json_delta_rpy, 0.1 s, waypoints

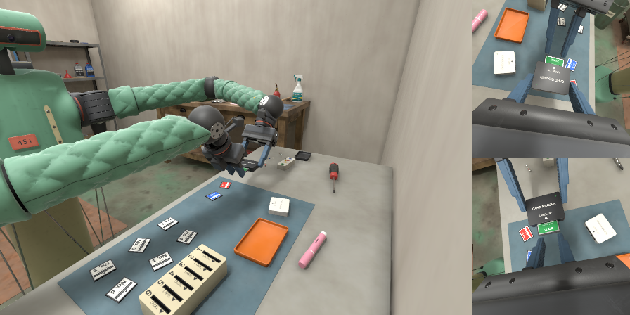R 785 261 96, 2 58 -81, 100 1 3, 26. L 784 344 101, -1 -69 -73, -100 1 1, 69. Camera 1121 -255 393, -51 78 -38, 84 54 -1

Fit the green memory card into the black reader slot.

{"right": {"position": {"x": -0.6, "y": 9.4, "z": 0.4}, "rotation": {"roll": 0.1, "pitch": 0.2, "yaw": 0.0}}, "left": {"position": {"x": -0.7, "y": 0.2, "z": -0.1}, "grip": 0.54}}
